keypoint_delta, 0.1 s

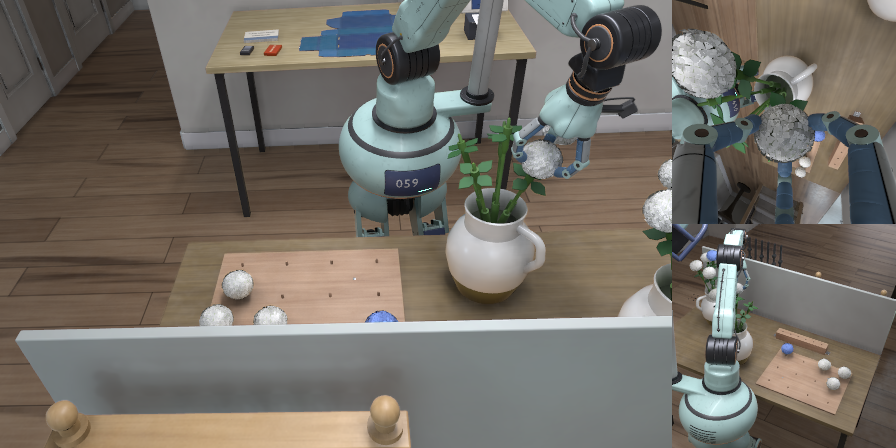R 327 531 824, -14 93 33, -44 24 -86, 57, tips 0 -36 145, 32 19 145, -31 19 145. Base. Camera 930, -4 63 78, 100 6 0

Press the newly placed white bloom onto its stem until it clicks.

R500511501492502490505496516t500534485i458476474m541475474 B500500500
